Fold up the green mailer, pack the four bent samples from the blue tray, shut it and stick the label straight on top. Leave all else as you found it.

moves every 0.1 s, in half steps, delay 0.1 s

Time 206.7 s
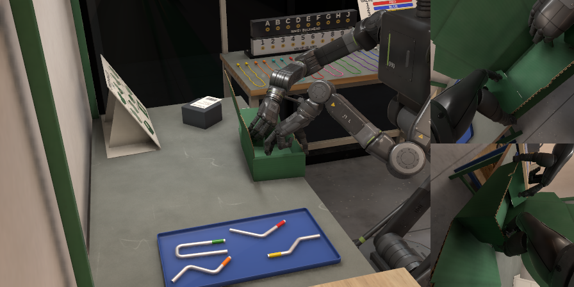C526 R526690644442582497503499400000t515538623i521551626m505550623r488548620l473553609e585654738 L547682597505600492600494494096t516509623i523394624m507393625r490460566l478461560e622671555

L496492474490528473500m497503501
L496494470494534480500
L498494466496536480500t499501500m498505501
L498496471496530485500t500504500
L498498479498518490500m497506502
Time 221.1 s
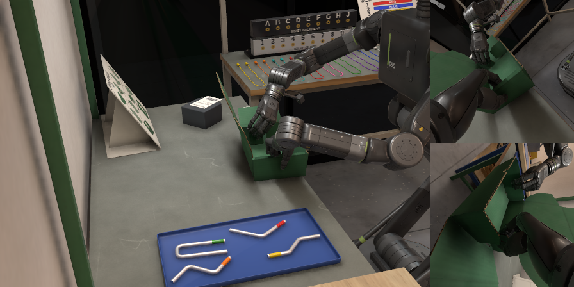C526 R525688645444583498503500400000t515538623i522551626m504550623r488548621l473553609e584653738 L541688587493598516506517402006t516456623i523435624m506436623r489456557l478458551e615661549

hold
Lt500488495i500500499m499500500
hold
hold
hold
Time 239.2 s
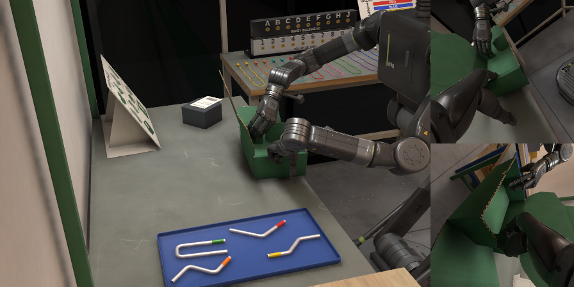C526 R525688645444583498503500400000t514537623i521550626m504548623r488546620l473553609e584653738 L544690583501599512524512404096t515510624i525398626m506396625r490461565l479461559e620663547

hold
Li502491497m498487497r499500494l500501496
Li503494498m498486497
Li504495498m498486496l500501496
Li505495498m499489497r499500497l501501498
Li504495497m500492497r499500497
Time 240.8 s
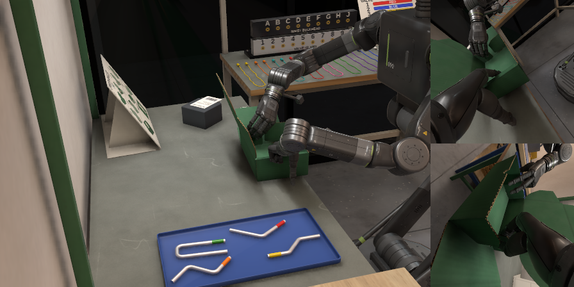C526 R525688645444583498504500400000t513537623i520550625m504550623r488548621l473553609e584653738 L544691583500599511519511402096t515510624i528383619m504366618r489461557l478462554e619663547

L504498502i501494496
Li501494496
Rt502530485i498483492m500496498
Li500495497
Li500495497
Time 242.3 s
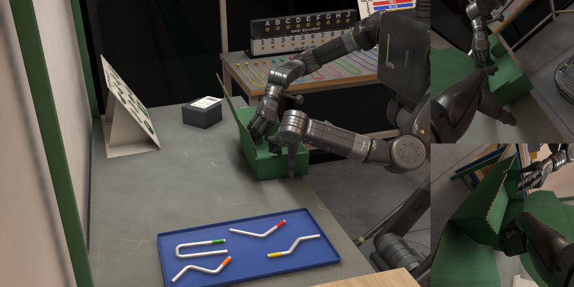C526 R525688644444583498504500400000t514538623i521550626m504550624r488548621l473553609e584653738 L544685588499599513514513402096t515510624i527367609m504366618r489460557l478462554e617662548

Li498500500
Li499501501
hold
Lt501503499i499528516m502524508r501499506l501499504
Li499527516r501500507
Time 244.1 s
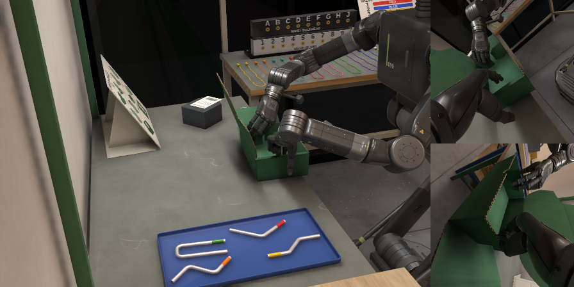C526 R525688644444583498504500400000t514538623i521550626m504550623r488548621l473553609e584653738 L544686588498599513513513402085t515501624i524402626m507400625r490460566l479461559e617662548

Lt500493500i500505500m500506500
Lt500492500i500505500
Li500504500m500505500
Lt500495500i500505500m500505500
Lt500496500i500505500m500505500
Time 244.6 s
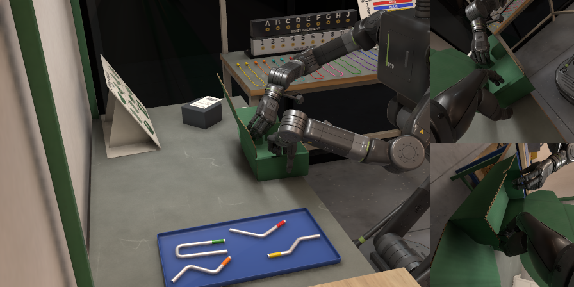C526 R525688644444583498504500400000t514538623i521550626m504550623r488548621l473553609e584653738 L544686588498599513513513402066t515490624i524409625m506409625r490460566l479461559e617662549

Lt500496500i500504500m500505500
Lt500496500i500505500m500505500
Li500505500m500505500
Lt500497500i500505500m500505500
Rt504529486i499484493m501494497r501495497 Lt500497500i500505500m500505500
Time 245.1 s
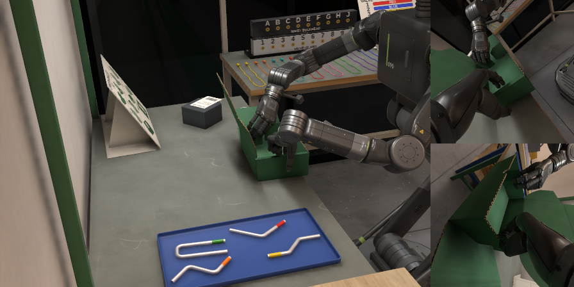C526 R525688644444583498504500400000t514538623i521550626m504550623r488548621l473553609e584653738 L544686588498599513513513402052t515484624i524417625m506417625r490460566l479461559e617662549

Lt500497500i500505500m500505500
Ri500486494m501495498 Lt500497500i500505500m500505500
Ri503488495m500496498 Lt500497500i500505500m500505500
Lt500497500i500505500m500505500
Ri500484494 Lt500497500i500505500m500505500
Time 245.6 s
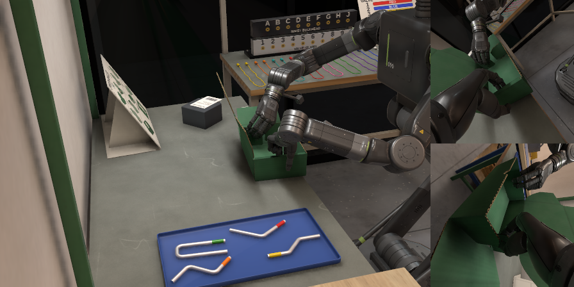C526 R525689645444583498504500400000t514539623i519551626m505550624r488548620l473553609e584653738 L544686588498599513513513402040t515480624i524425626m506425625r490460566l479461559e617662549

Ri499482492m500494497 Lt500497500i500505500m500505500
Lt500497500i500505500m500505500
Lt500497500i500505500m500505500
Ri500483493m501493496 Lt500497500i500506500m500505500
Lt500496500i500506500m500505500
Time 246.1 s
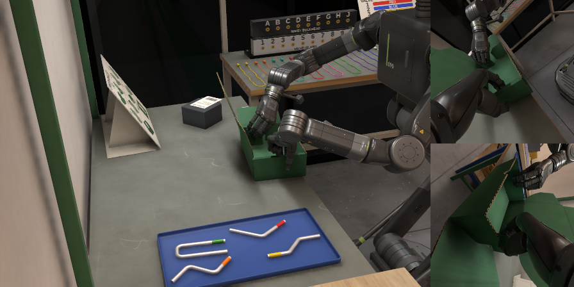C526 R525688644444583498504500400000t515539623i520552626m504550624r488548620l473553609e584653738 L544686588498599513513513402028t515475624i524433626m506433625r490460566l479461559e617662549

Lt500496500i500506500m500505500
Rt503527487i502484494m501494497r500496497 Lt500496500i500506500m500505500
Lt500496500i500506500m500505500
Lt500496500i500506500m500505500
Rm500496498r500497498 Lt500496500i500506500m500505500
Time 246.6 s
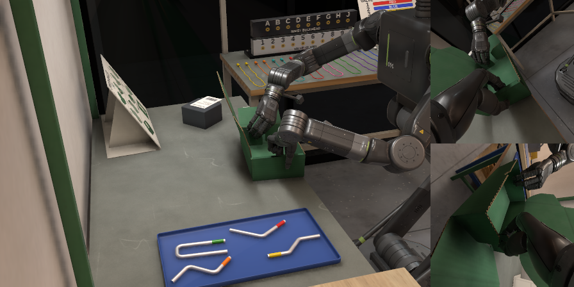C526 R525689645444583498504500400000t514539623i517551626m505550623r488548620l473553609e584653738 L544686588498599513513513402014t515470624i524442626m506440625r490460566l479461559e617662549

Lt500496500i500502499m500505500
Lt500501500m500505500
Rt503527487m500495498r501497499 Lt500495499i499505499m500502499
Lt501484495i498510497m499506496r500499498l500499499
Lt503473490i497514495m499510494r500500497l501500497
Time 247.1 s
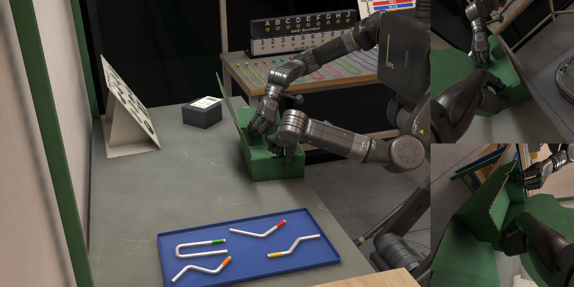C526 R525688644444583498504500400000t514539623i517551626m505550624r487549620l473553609e584653738 L544685588498599513513513402008t515468625i524446626m506446626r490460566l479461559e617662549

Lt503471487i496515493m499512493r500500497l501499497
Lt503471488r500500497
L502498501i496515493m499512493r500500497l501500498
Li496516493r500500497l500500498
L502500501r500500497l500500498
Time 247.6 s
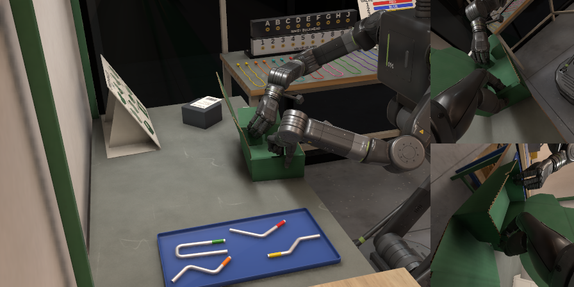C526 R525688645444583498504500400000t514539623i517551626m505550624r487549620l473553609e584653738 L544686588498599513514513402004t515466624i525448626m507446625r490460561l479461555e617662549

hold
Lr500499497l500499498
Rt502527487i503484493
hold
L502500501502500501500i502517493m498512494r499499499l500499499
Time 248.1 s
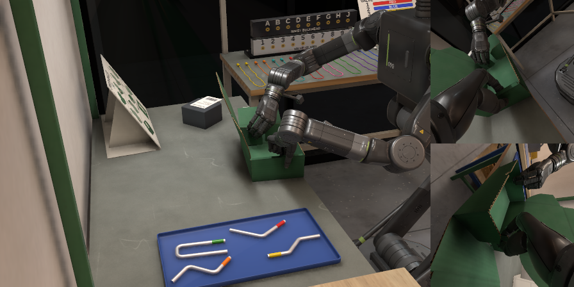C526 R525689645444583498503500400000t514538623i517550625m505550624r487549620l473553609e584653738 L544686588498599513513513402004t514466624i518447626m507447624r491459557l479459552e617662549

hold
hold
L500502500r500498499
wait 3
L502506501
L502510501t504472488i502518492
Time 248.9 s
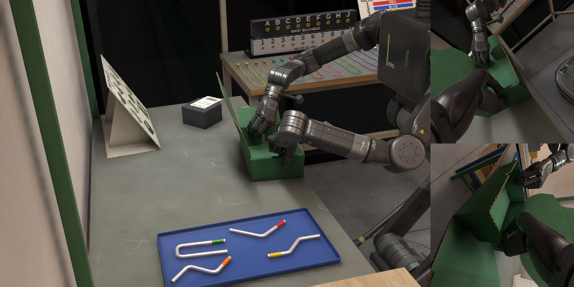C526 R525689645444583498503500400000t514538623i517550625m505550623r487548620l473553609e584653738 L544686588498599514513514402004t513466624i517448626m505447625r490457556l478459551e617662549

L502516501
L502520501t503472488i500516493
L504524500i497511495
L504524500t504472488i497515493
L502526501
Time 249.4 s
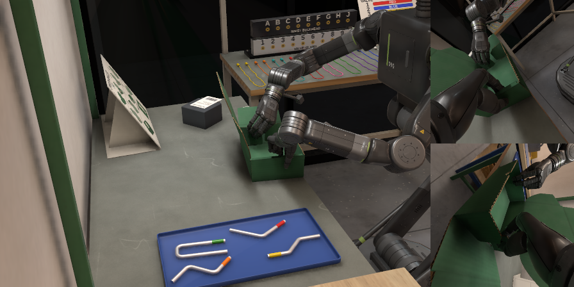C526 R525688645444583498503500400000t513538623i517550625m505550623r487548620l473553609e584653738 L544686588497599514513514402004t514465624i520447626m505447625r490457556l478459551e617663549

hold
L504524502499502497500
Rt502529486
hold
Rt501522491i503487495m500496498r501498499
Rt500508498i501496499m500499500r500499500 L504528502
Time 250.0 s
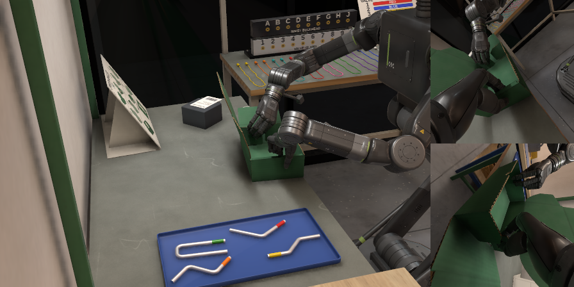C526 R525688645444583498503500400000t513538623i517550625m505550623r487548620l473553609e584653738 L544686588497599514513514402003t515465624i524448626m505447625r490457556l478459551e617663549

Rt500499500i499501500m500501500r500501500
Ri496502500m500502500r500502500l500502500
Rt499499499i498502500m500502500r500503500l500503500
Rt500499499i498504501m500503500r500503500l500503500
Rt500497500i499511501m500507501r500508500l500507500
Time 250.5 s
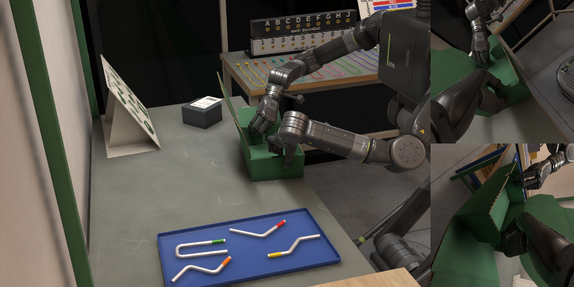C526 R525688644444583498504500400002t513534624i517550625m505551624r488550620l473554609e584653738 L544686588497599514513514402003t515465624i524448626m505447625r490457556l478459551e617663549

Rt501490500i500518500m500513501r500510500l499511501
Ri502514500r500509501l499511501 L504528500
Rt501495501m499507501r500509501
Ri502503500l500504500
Rt501501500i502500499r500504501 L504530500
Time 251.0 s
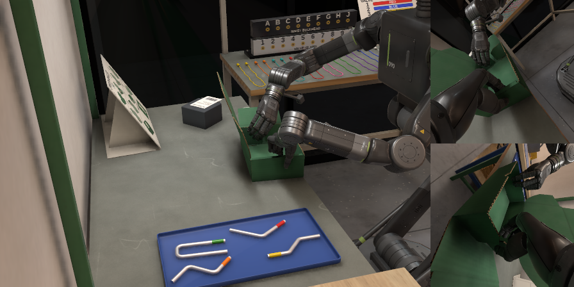C526 R525688645444583498504500400027t514524624i518566626m505565625r487563621l472567609e584653738 L544686589497599514513514402003t515465624i524448626m505446625r490457556l478459551e617663549

Ri502500500m500501500
Rr500501500
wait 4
R496500498
hold
hold
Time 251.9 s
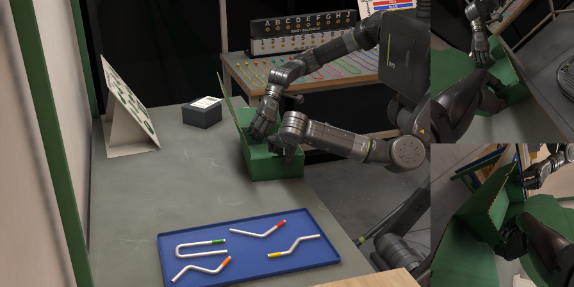C526 R525688645444583498504500400027t515524624i521567626m504566625r487567621l473569609e584653738 L544686589496599514513514402003t515465624i524448626m505446625r490457556l478459551e617663549

hold
R502472501500506485500t500493500i500506500m500507500r500507500l500506500
R503444503500512471500t500488500i500512500m500512500r500511500l500512500
R505422504500516462500t500483500i500516500m500515500r500512501l500516500
R507428508498516462500t500482500i500517499m500516500r500514501l500514499
R510426511492518465500t500486500i500514500m500515500r500515500l500510498
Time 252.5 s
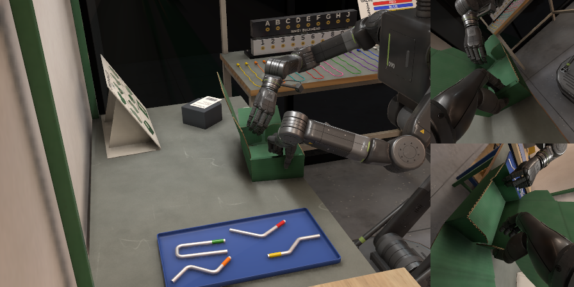C526 R526680646457590501497500400050t515513624i521578626m504578625r487577622l473581610e580649737 L544686589497599514513514402003t515465624i524448626m505446625r490457556l478459551e617663549

R513430519487522470500t500493500i500509500r500512499
R517430525485524471500t500499500m500504500
R517436534484524473500l500501500
R518460561481528480500
R517486592479532488500
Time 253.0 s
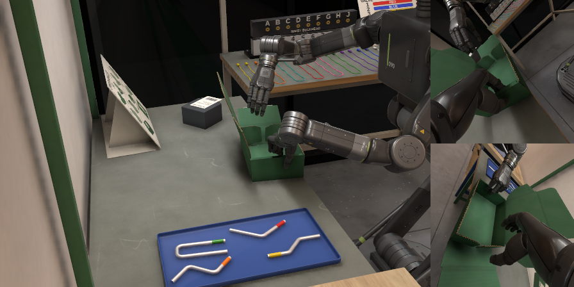C526 R531663650481598496479492403076t515501624i521592626m504592625r487593621l473592608e579642740 L544686589497599514513515402003t515465624i524448626m505446625r490457556l478459551e617663549

R519502612479534493500
R519502617480534495500l500501500
R520502615480534495500
R519504608481532493500l500502499
R512502569486520496500
